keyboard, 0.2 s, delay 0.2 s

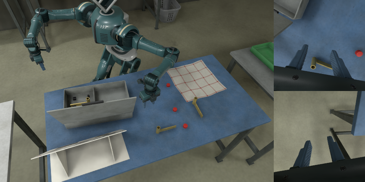R -651 952 993, 1 100 1, 50 0 -87, 37. L 86 922 658, -1 100 0, 87 1 49, 52. Base. Camera 1075, 1 77 63, 100 -2 0

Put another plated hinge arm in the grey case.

L> d20 f13 s38 q5
